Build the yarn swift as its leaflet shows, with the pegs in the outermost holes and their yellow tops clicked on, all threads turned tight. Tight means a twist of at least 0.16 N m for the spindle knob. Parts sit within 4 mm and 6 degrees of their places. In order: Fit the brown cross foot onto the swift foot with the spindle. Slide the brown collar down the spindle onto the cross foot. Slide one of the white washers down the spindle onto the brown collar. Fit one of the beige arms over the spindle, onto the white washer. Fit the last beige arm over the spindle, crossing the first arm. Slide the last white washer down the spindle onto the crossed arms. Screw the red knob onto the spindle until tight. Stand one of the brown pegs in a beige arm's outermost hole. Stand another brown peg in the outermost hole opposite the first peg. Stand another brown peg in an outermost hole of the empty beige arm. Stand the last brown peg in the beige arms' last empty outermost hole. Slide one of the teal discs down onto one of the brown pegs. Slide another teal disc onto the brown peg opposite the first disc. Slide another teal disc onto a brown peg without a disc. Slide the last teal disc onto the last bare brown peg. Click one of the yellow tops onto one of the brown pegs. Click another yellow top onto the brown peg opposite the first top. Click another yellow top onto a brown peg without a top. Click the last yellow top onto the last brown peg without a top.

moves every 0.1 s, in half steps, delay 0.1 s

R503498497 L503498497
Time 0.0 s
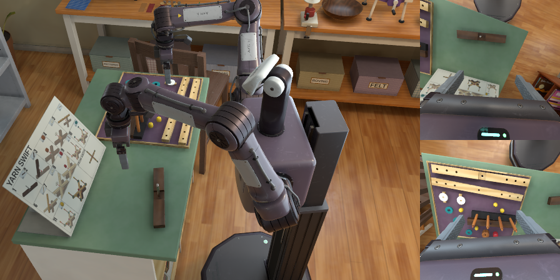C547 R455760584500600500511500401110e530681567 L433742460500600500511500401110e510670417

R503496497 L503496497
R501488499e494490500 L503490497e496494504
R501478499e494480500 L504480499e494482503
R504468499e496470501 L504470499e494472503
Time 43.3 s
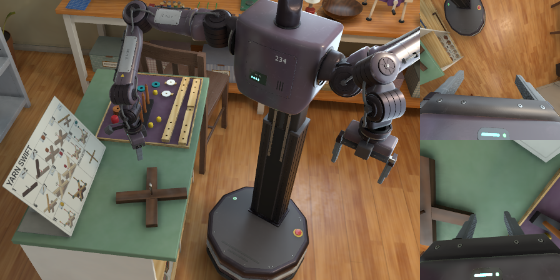C547 R426805519500600500455500589058e436693579 L590705415500600500583500444110e644631470

R444492591500482500500
R449492593501482501500
R450492594500482503500
R452494595499480501500
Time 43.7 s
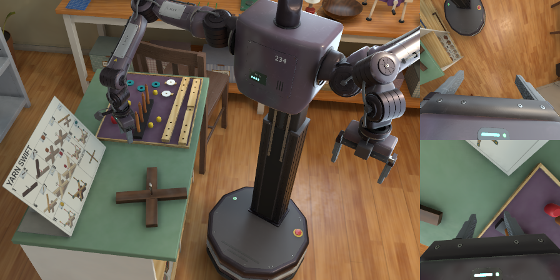C547 R412803542500600500442500581058e443688594 L590705415500600500583500444110e644631470

R457498598500480500500e526496534 Le496498496
R463502598500482500500
R466506598500482500500
R470506599501482501500
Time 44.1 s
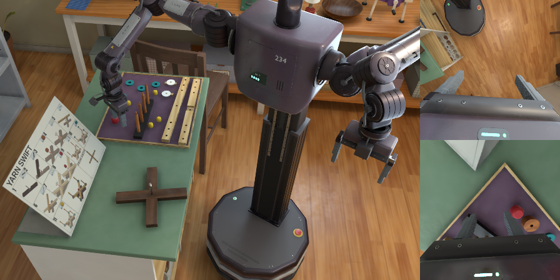C547 R403803561500600500432500573058e448687599 L590705415500600500583500444110e644630469

R474504595500482500500
R481506582500486500500
R487508568500488503500
R492512548501490501500
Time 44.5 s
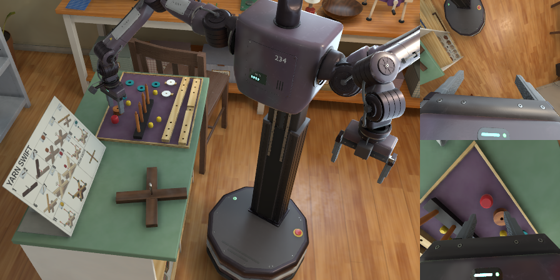C547 R397806584500600500422500563058e450686602 L590705415500600500583500444110e644630469

R496514533500494500500
R500508514
R501500504
R503498500
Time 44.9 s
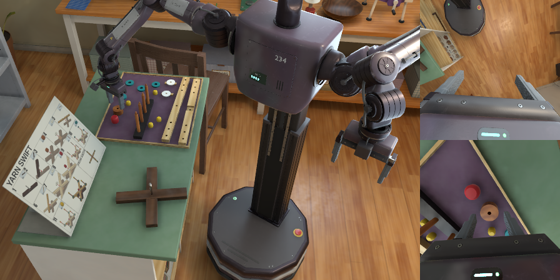C547 R396808590500600500420500559058e449686601 L590705415500600500583500444110e644630469

hold
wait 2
R504498499
hold
hold
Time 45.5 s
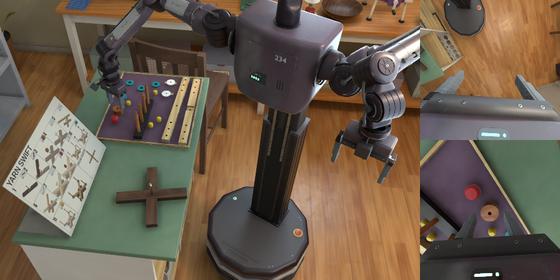C547 R396808589500600500420500560058e449686601 L590705415500600500583500444110e644630469

hold
R503508500
R503520500
R503526500
R500526500
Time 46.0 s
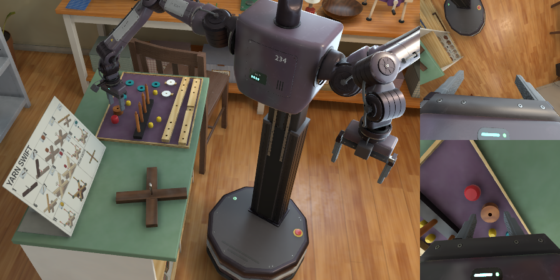C547 R396811589500600500420500560058e447687599 L590705415500600500583500444110e644630469

R501524501
R504522501
R503512500
hold
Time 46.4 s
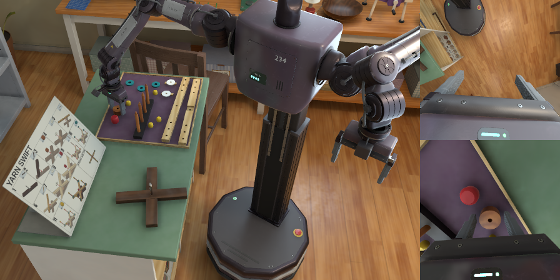C547 R396816589500600500420500560058e445689596 L590705415500600500583500444110e644630469

R503498500
R503498500500500500460
R503498500500500500460
R503498500500500500460
hold
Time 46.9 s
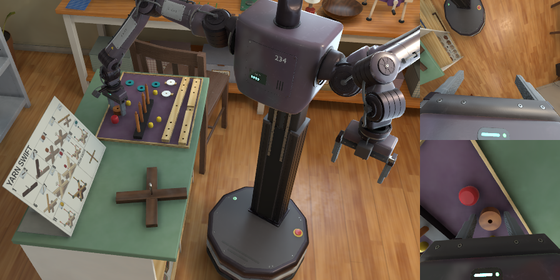C547 R396817589500600500420500560058e445689595 L590705415500600500583500444110e644630469

hold
R503498500500500500460
R501498501501500501490
R501498501500500503490
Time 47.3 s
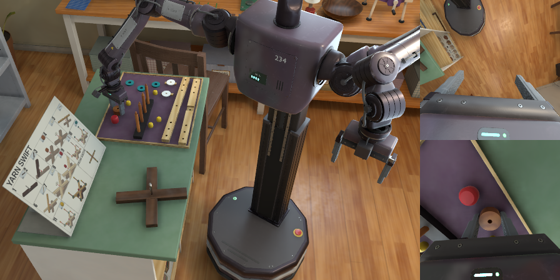C547 R396817589500600500420500560043e445689595 L590705415500600500583500444110e644630469

R503498500499500501490
R503498500
hold
hold
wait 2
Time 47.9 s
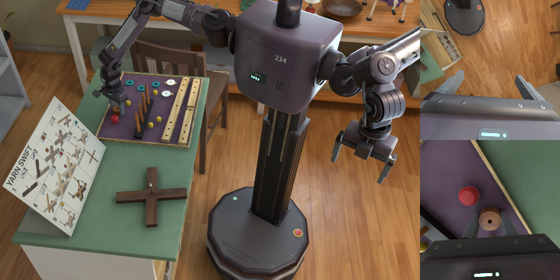C547 R396817589500600500420500560043e445689596 L590705415500600500583500444110e644630469

R503490500
R503478497
R510448482500506500500
R522426460500512500500
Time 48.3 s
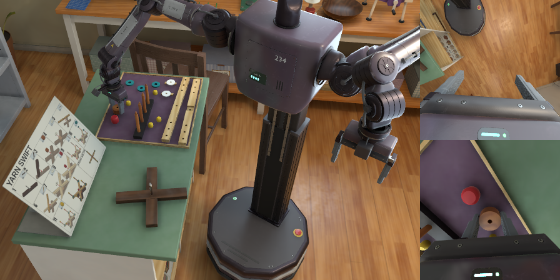C547 R397811587500600500421500561043e448686599 L590705415500600500583500444110e644630469

R533440435500518500500
R541466412501524499500
R546482402501526499500
R546488399500526500500
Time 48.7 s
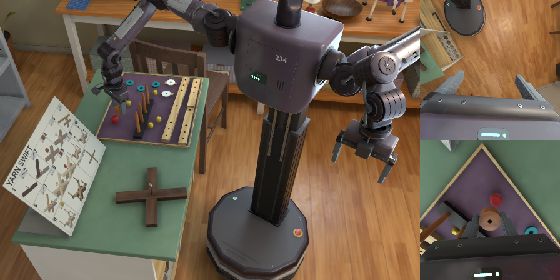C547 R405802569500600500432499573043e451685603 L590705415500600500583500444110e644630469

R546488402499526499500
R547488403499526499500
R547488403500526500500
R547488403500526500500
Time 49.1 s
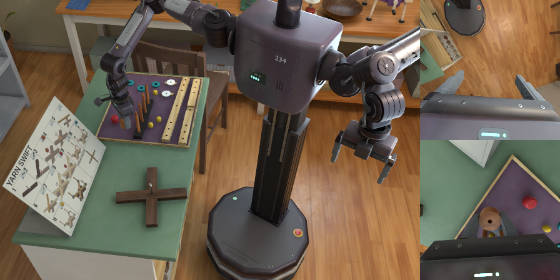C547 R414800547500600500448500586043e446687598 L590705415500600500583500444110e644630469

R546486402500526500500
R546488402500526500500
R546488402500526500500
R547488403500526500500
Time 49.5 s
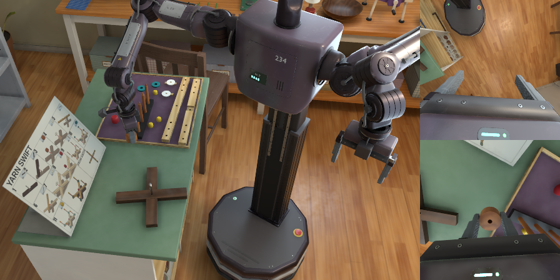C547 R423798525500600500466500594043e439690586 L590705415500600500583500444110e644630469

R547486403500526500500e465512421
R547488403500526500500e468506413
R546486402500526500500
R546488405500526500500
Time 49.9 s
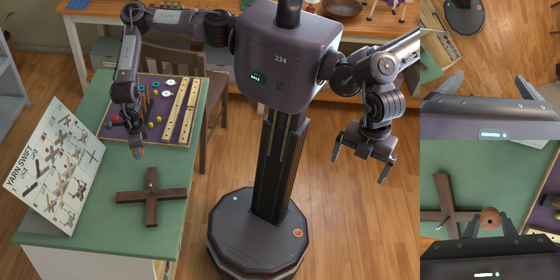C547 R433795503500600501486499599043e432692568 L590705415500600500583500444110e644630470

R544490406500526500500
R543490410500526500500
R536492423497522500500
R530496437497518500500
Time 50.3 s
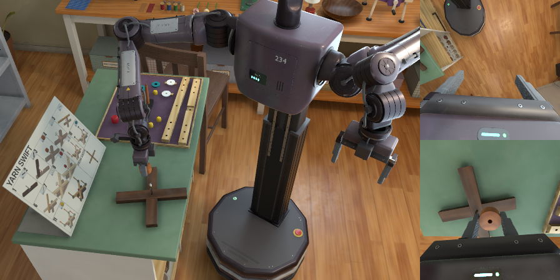C547 R441793483500600500505500600043e430695550 L590706415500600500583500444110e644630470

R522506457500512500500
R515512473500508500500
R507510487
hold
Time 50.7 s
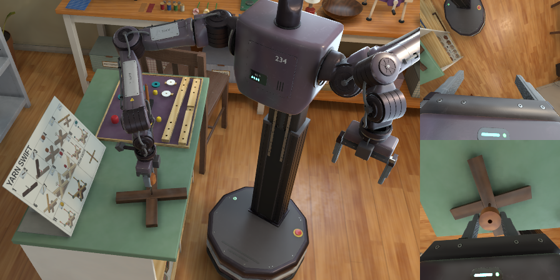C547 R445795475500600500512500599043e431698542 L590706415500600500583500444110e644631470

hold
hold
hold
R500498503
R499498504
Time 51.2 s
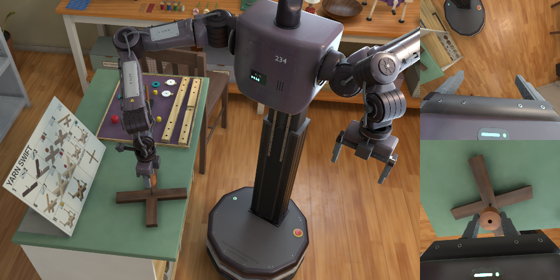C547 R445796476500600500512500599043e431698542 L590705415500600500583500444110e644631470

hold
hold
hold
R501502501
R501506501
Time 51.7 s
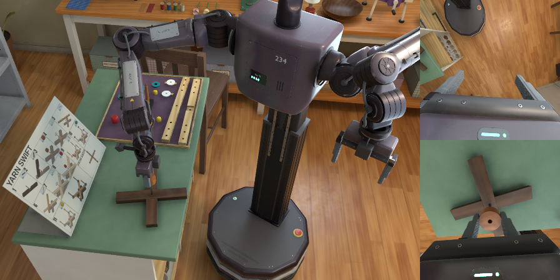C547 R444796476500600500512500599043e431698542 L590705415500600500583500444110e644631470

R500514503
R500522503
R501538501e504512484
R501552501e505516480
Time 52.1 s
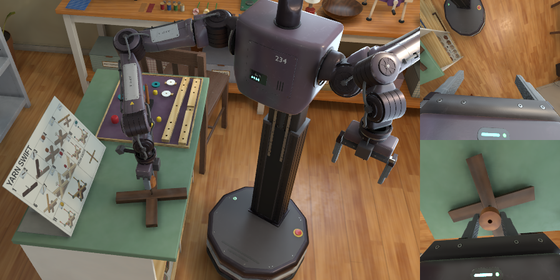C547 R444801476500600500512500599043e431699541 L590705415500600500583500444110e644631470

R501558501
R500554503
R501538504
R503520503500500500514
